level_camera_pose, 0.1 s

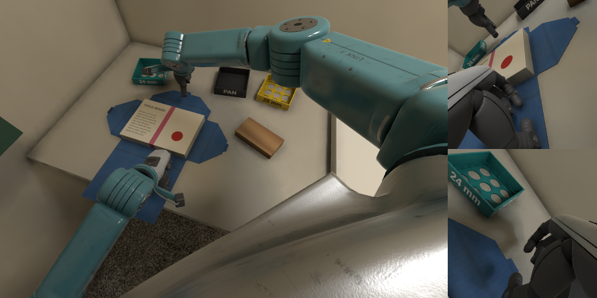R -129 521 536, 0 100 -8, -4 8 100, 23, tips 17 21 106, 17 73 107, 7 44 74. L -155 549 234, 0 100 5, 0 5 -100, 11, tips 17 -28 106, 18 -65 108, 6 -43 74. Base. Head -29 60. Camera 546, 0 87 50, 100 0 0
R468630384500600492496508600023t500500500i500500500m500500500 L461637308500600505500505400011t500500500i500500500m500500500 B500500500 E500500

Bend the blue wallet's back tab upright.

R468630384501600493481507598023 L461638308500600505500505400010t502500501i499500499m500500499
